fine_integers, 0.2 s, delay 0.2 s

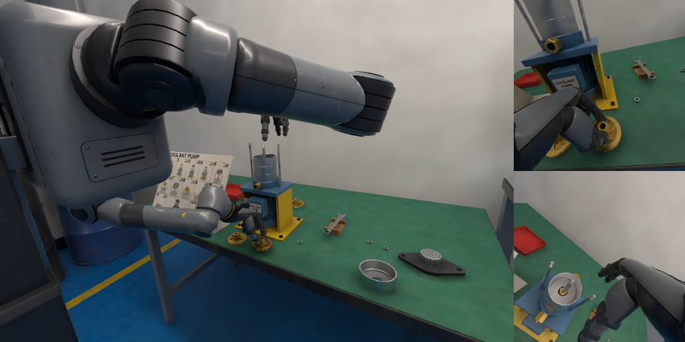R 558 -43 354, -1 -1 -100, 100 10 -1, 96, tips 17 -12 122, 29 105 124, 6 105 125, -13 40 66. L 429 -55 39, 15 -38 -91, -93 -36 0, 5, tips 16 -30 123, 25 -60 125, 6 -45 63, -14 -43 56. Base. Camera -95 -498 456, 74 61 -27, 62 -78 -8
55848,-4330,35370,21091,23250,-261,9600,1690,-1156,12232,2893,10469,12360,560,10548,12467,-1309,4006,6649,42931,-5536,3867,23641,-16222,5030,532,1621,-3036,12349,2461,-5954,12535,560,-4482,6337,-1356,-4285,5638,0,0,0

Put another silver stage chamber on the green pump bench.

57303,1348,35061,21318,22988,-74,9600,1703,-1181,12223,2903,10472,12357,560,10530,12458,-1323,3994,6636,42925,-5537,3907,23630,-16222,5033,0,1947,-4431,11948,2361,-4552,12026,560,-4490,6339,-1348,-4293,5640,-1,-2,-4
